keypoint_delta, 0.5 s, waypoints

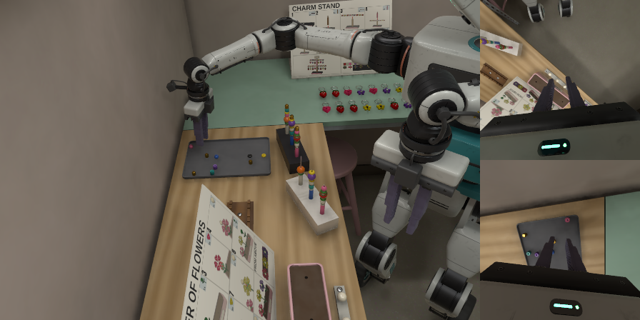R -199 795 1034, -9 100 2, 32 1 95, 29. L 241 566 454, 0 100 0, 75 0 -66, 30. Base. Camera 864, -6 66 75, 100 9 0

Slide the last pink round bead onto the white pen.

R459518533510500494482499499 L500500500 B500500500
